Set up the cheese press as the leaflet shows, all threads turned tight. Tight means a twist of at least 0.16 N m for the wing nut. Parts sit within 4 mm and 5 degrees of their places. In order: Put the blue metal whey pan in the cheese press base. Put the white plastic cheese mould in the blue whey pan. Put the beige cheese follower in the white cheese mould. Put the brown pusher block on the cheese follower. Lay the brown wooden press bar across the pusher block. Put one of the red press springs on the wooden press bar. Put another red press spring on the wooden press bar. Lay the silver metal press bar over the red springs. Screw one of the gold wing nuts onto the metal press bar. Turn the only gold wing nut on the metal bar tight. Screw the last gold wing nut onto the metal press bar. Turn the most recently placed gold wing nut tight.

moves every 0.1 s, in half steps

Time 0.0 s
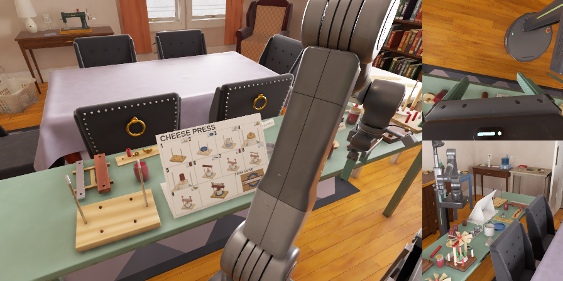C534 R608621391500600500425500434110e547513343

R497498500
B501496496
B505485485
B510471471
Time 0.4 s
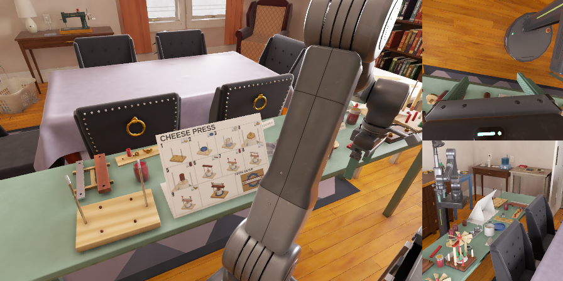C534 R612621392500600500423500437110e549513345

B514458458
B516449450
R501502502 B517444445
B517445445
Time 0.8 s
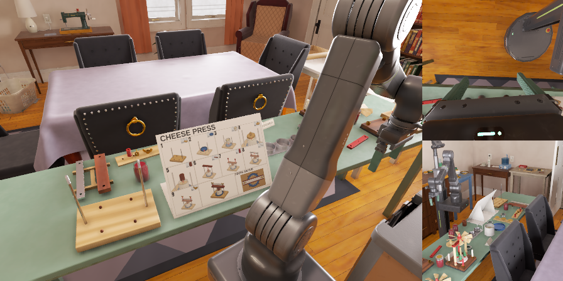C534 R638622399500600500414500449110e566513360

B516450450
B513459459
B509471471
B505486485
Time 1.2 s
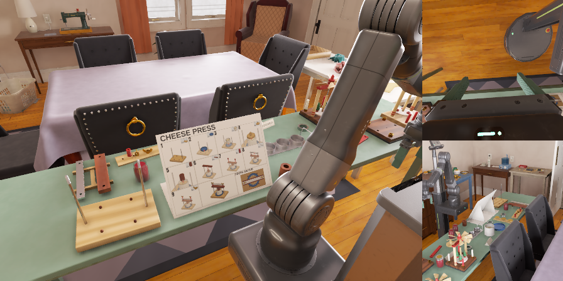C534 R657622401500600500409500459110e583513372

hold
hold
hold
hold
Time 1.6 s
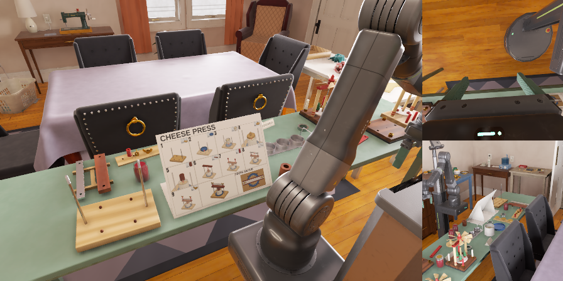C534 R656621401500600500409500459110e583513372

hold
hold
hold
R486502508500500500460
R472504519500500500460
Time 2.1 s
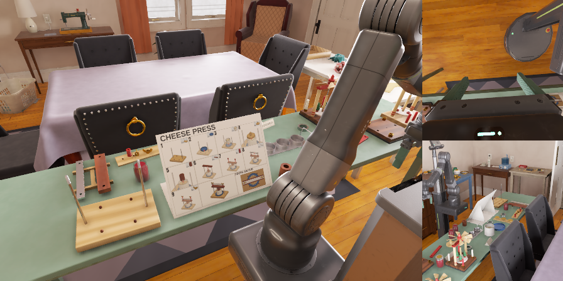C534 R656622402500600500409500459110e583513373

R451506535500498500460
R436510552
R418514571500496500460
R409516586500494500460
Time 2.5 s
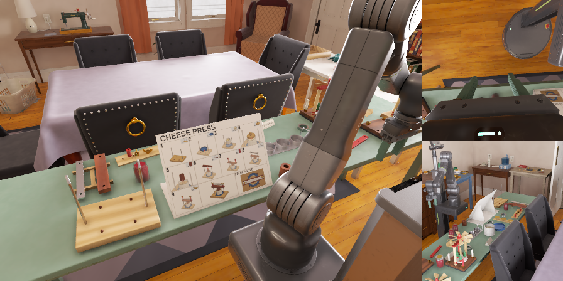C534 R643624412500600500410500457069e578512375

R406518594500490500460
R406518598501488502477
R407518602503488500500
R409518604503488500500
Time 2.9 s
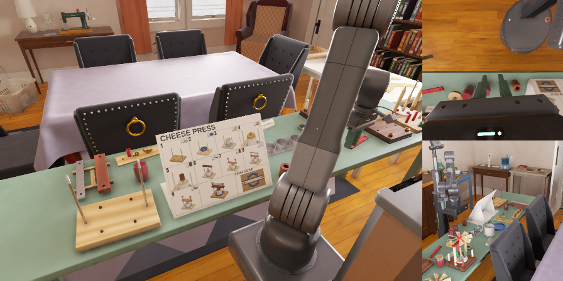C534 R623628433500600500413500450024e572512381

R410518603501488502500
R411518604501488502500
R411520604500488500500
R411518604500488500500
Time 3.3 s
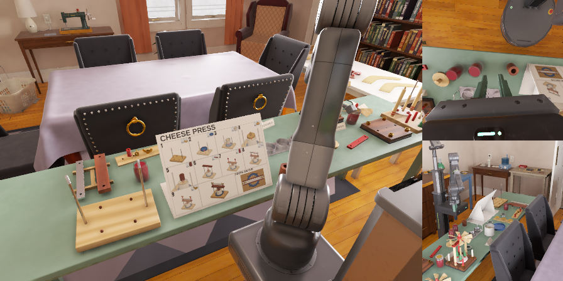C534 R604632455500600499418500443024e567516393

R410518603501488502500
R410518603503488500500
R409518601503490500500
R408518600501490502500
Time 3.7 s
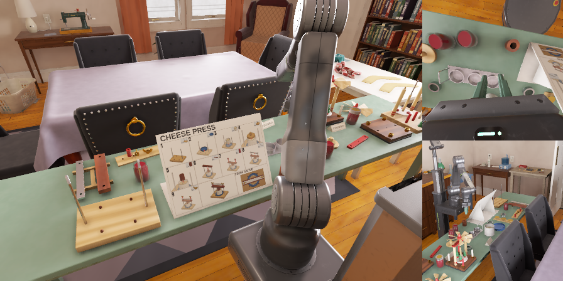C534 R585636477501600499423500436024e561522407

R405518596501488502500
R403518593501488502500
R398518587503488500500
R394518582503488500500
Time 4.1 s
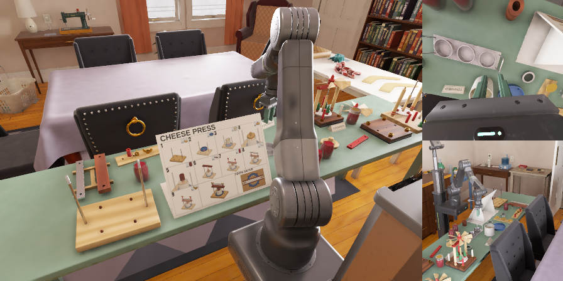C534 R564641497500600500429500430024e551531421

R387518573501488502500
R381518559500488500500
R374518540500488500500
R371520519501488502500
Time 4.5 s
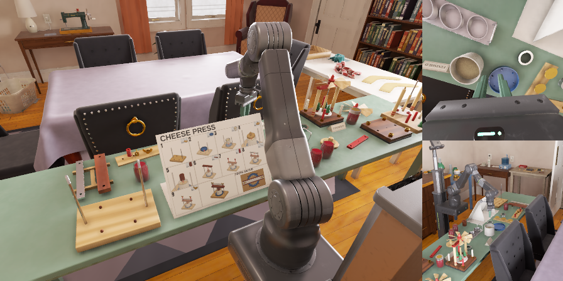C534 R539645510501600499435500424024e539540430

R373528493501490502500
R379536472501492502500
R404552461
R434566460
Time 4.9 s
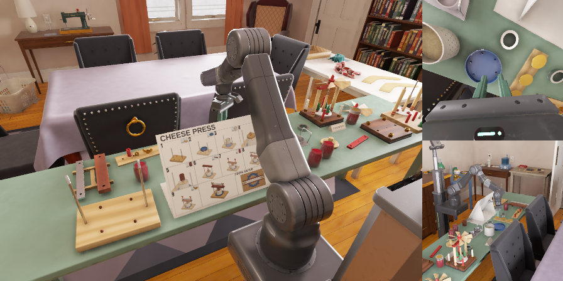C534 R513653506500600500440500420024e526544430

R468572475
R491566492
R502554499
R502536499
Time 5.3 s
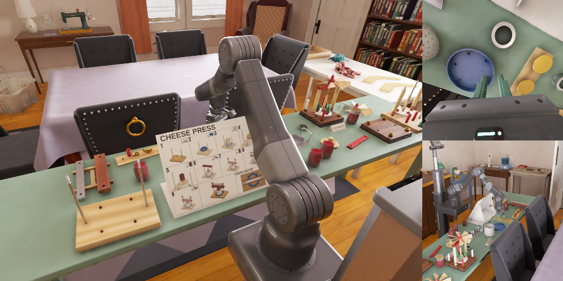C534 R509668504500600499440500420024e521550433

R502518499
hold
hold
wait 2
R500498497
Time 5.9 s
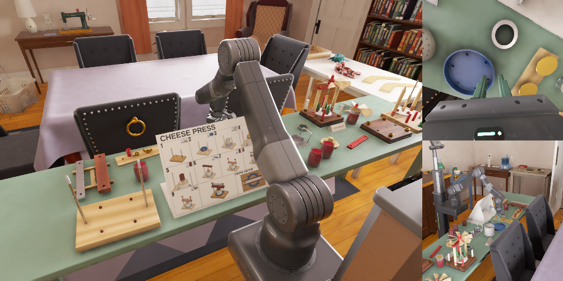C534 R509670504500600500440500420024e521551434

R499496496
hold
hold
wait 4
R500508497
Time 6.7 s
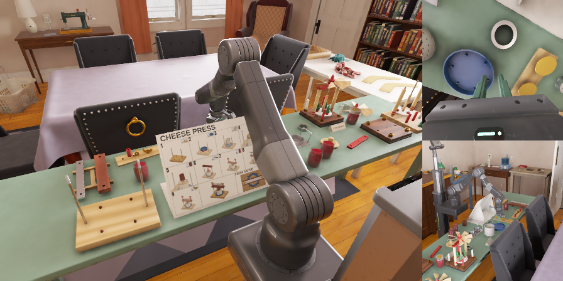C534 R509670503500600500440500420024e521551434

R499518496502498499500
R498532497
R498540497500500500500
R500536497
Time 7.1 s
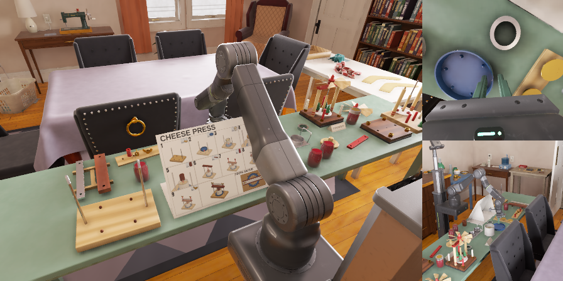C534 R509677503500600500440500420024e520554436

R502526499
hold
hold
R500498497
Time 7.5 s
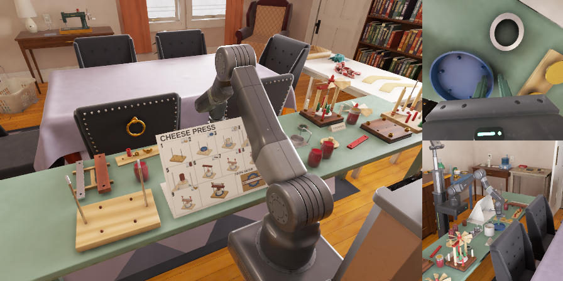C534 R509680503500600500440500420024e519556437

hold
R500500497500500500476
hold
R500498500
hold
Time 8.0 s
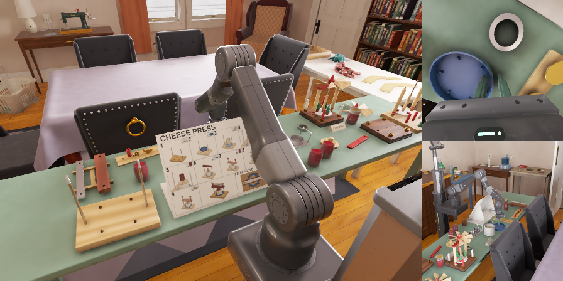C534 R509680503500600500440500420012e519556437

hold
hold
R500496497
R500486497
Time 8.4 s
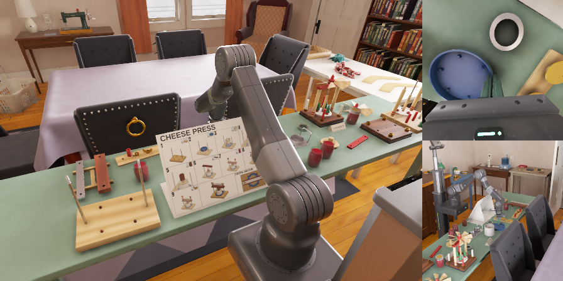C534 R509680503500600500440500420002e519556437

R500470497
R502448499
R502426499
R500402500
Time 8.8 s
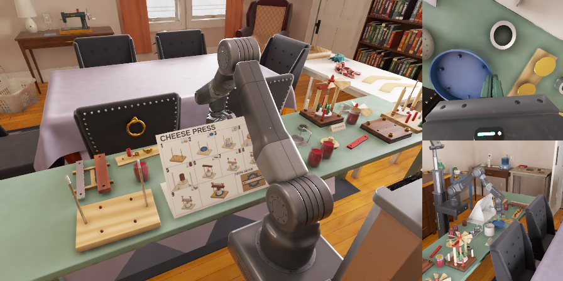C534 R509667503500600500440500420002e521551433

R494388499
R467390500502498499500
R436404499502494499500
R405432485500488500500
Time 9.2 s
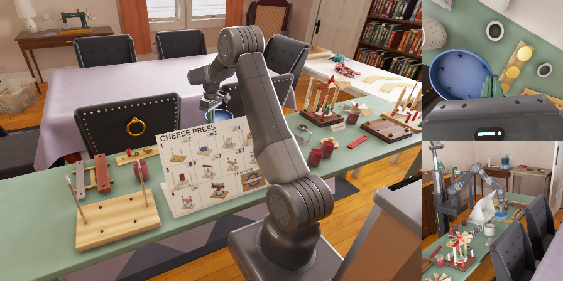C534 R500646503500600500443500418002e521542425

R389456468500484500500
R384474448500478500500
R388482435500476500500
R395488424500476500500
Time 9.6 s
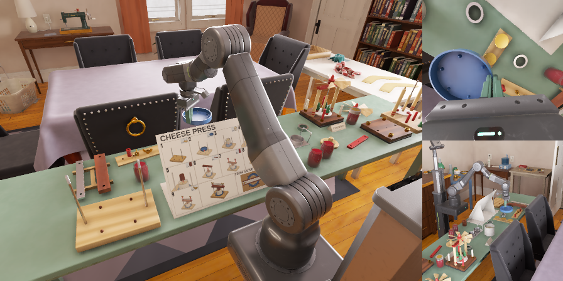C534 R475641491500600499457500410002e510540417

R402490416501476502500
R407494410501474502500
R414496405500474500500
R418498401500476500500
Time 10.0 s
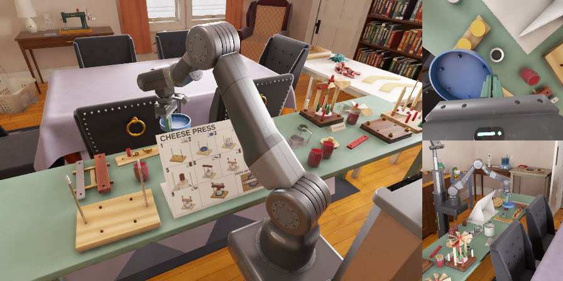C534 R455640471500600500474500403002e502537406

R423498398500476500500
R428498391500476500500
R432498390500476500500
R437498389501474502500
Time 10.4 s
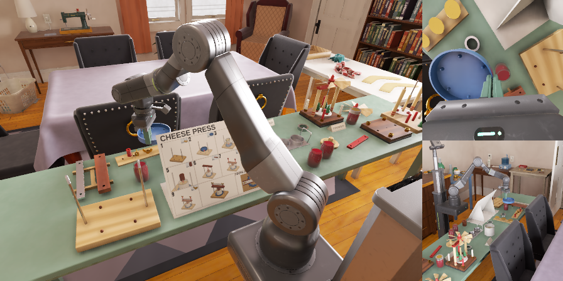C534 R439641448501600500492500400002e496534394

R442500386501474502500
R448498381500476500500
R452496380500476500500
R459498379500476500500
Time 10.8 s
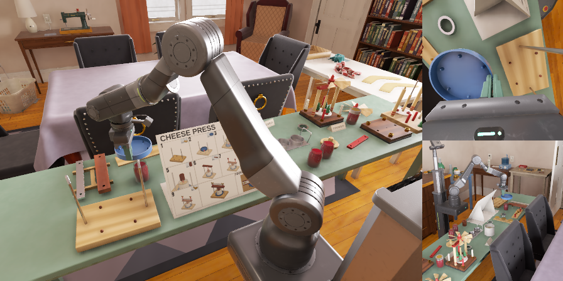C534 R428641423501600500511500401002e492531381

R467498376500476500500
R476500372500474500500
R486502371500476503500
R501510375498480501500
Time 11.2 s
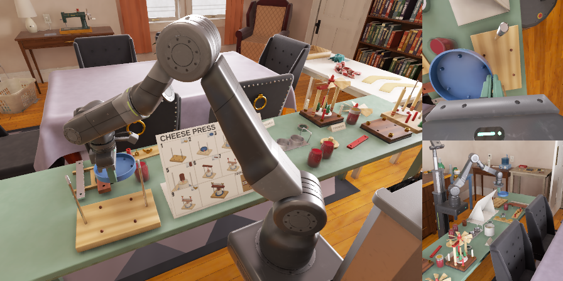C534 R423642395500600500529500404002e492529367

R515516382500482500500
R525526405500488500500
R530532428500494500500
R524532459500498500500
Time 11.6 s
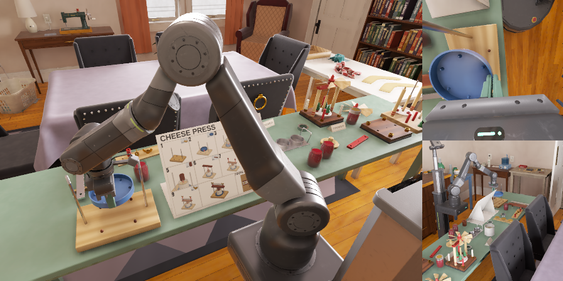C534 R428648376501600500536500407002e493527357

R514526482
R505514496
hold
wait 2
R503498500501500502500
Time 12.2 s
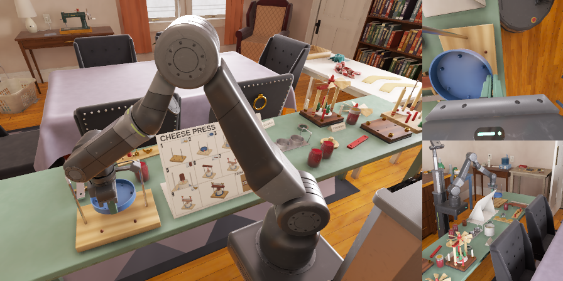C534 R429651375501600500536499407002e492527356

hold
hold
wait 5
R504498502
hold
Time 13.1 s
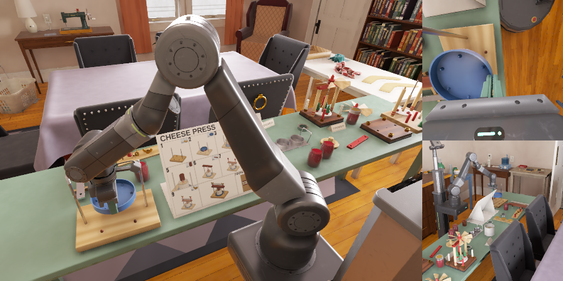C534 R429651375500600500536500407002e492527356

hold
hold
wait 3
R500508500501498502500
R498524501501496502500
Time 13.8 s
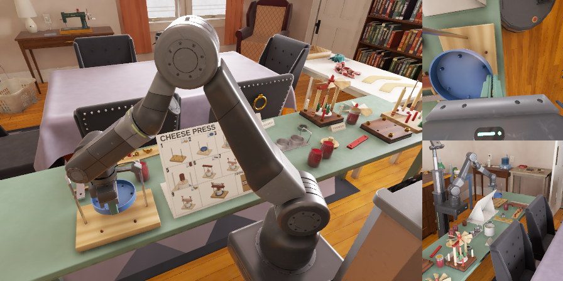C534 R429653376500600500537500407002e492528356

R497546502500494500500
R495560504500492500500
R497562502
R500552500501496502500
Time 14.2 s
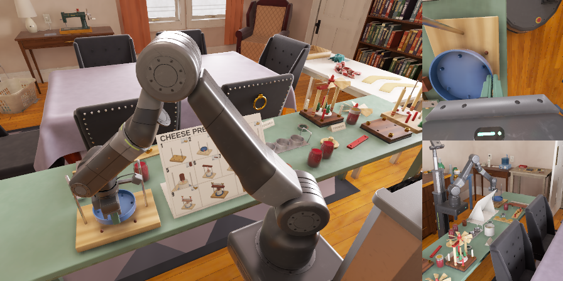C534 R428666376500600500541499409002e484534357

R502536499
R503524500
R503516500
R501512502
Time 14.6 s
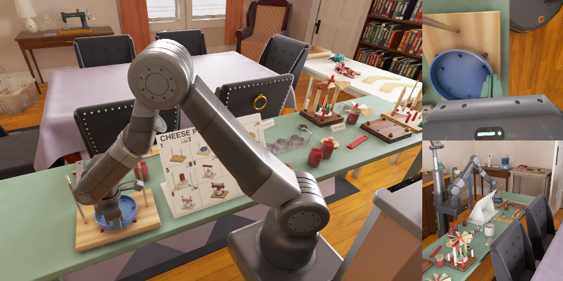C534 R428671376500600500542500409002e480537357

R502506499
hold
hold
hold
R501498502500500500540
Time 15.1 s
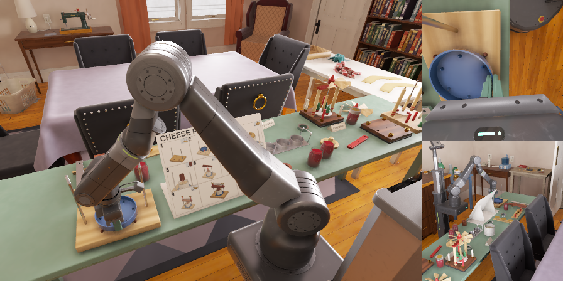C534 R428672376500600500542500409002e479538357

R501498502500500500540
R503498500500500500540
R503498500500500500540
R503498500500500500540
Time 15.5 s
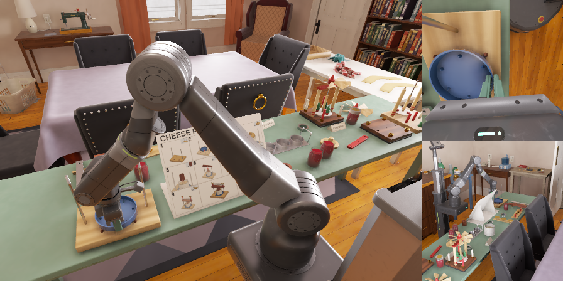C534 R428672376500600499542499409016e479538357

R502498499501500502540
R502498499501500502540
R502498499500500500540
R501500502500500500540
